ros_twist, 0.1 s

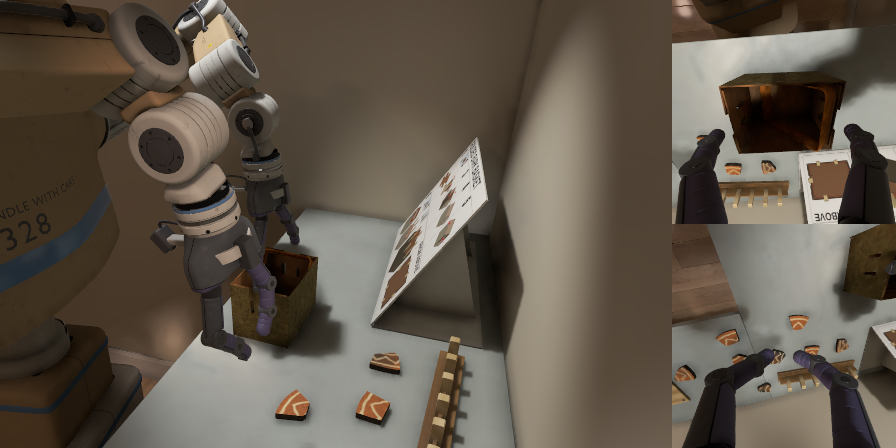R 438 -183 163, 23 9 -97, 38 91 17, 21, tips 0 -19 146, 0 18 146. L 424 67 123, 15 0 -99, 23 97 3, 126, tips 0 78 144, 0 -77 144. Base. Camera 536 -590 495, -3 91 -41, 100 5 6

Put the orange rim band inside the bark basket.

right_twist: {linear: {x: 0.000, y: 0.000, z: 0.000}, angular: {x: 0.00, y: 0.00, z: 0.00}}
right_gripper: {position: 0.021}
right_thumb: {thumb_x: 0.000, thumb_y: 0.000, thumb_z: 0.000}
right_index: {index_x: 0.000, index_y: 0.000, index_z: 0.000}
left_twist: {linear: {x: 0.003, y: -0.001, z: 0.077}, angular: {x: 0.00, y: 0.00, z: 0.00}}
left_gripper: {position: 0.126}
left_thumb: {thumb_x: 0.000, thumb_y: 0.000, thumb_z: 0.000}
left_index: {index_x: 0.000, index_y: 0.000, index_z: 0.000}
cmd_vel: {linear: {x: 0.000, y: 0.000}, angular: {z: 0.00}}
